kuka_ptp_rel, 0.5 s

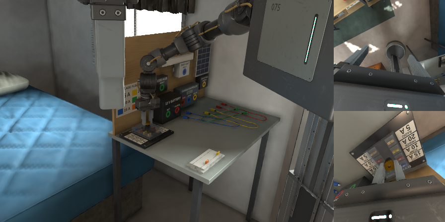R joints 15 70 -42 73 -60 -11 151, 330 -642 873, 0 0 -100, 95 31 0, 25. L joints 137 23 -133 84 -74 44 141, 564 289 1371, 0 0 -100, 0 -100 0, 110. Torso joints 927. Base. Camera 581 582 1453, -25 -89 -38, -97 25 5

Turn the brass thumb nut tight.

R: PTP_REL {A1 1.10, A2 0.30, A3 -1.91, A4 -0.29, A5 0.70, A6 0.72, A7 -10.67}
R: GRIP(36.0)
L: PTP_REL {A1 -0.04, A2 -0.16, A3 0.03, A4 -0.10, A5 -0.02, A6 0.05, A7 0.05}
